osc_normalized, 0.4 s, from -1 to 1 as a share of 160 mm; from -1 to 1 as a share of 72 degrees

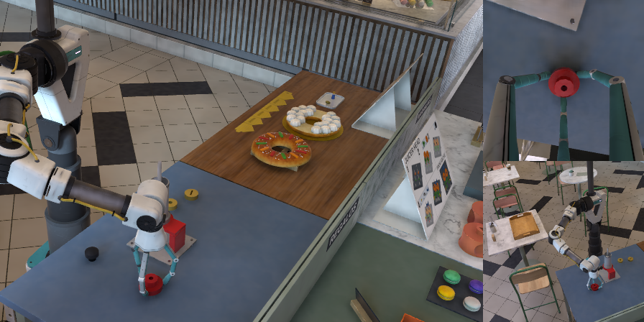R 549 -369 19, 0 0 -100, 93 -37 0, 60, tips 0 -35 199, 32 19 199, -32 19 199. Base. Camera 1108 -1410 1170, -26 81 -53, 93 36 9

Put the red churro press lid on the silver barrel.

[-0.040, 0.101, 0.497, 0.000, 0.000, 0.000, 0.49, 0.000, 0.041, -0.014, -0.060, -0.037, -0.026, 0.060, -0.036, -0.025, 0.000, 0.000, 0.000]
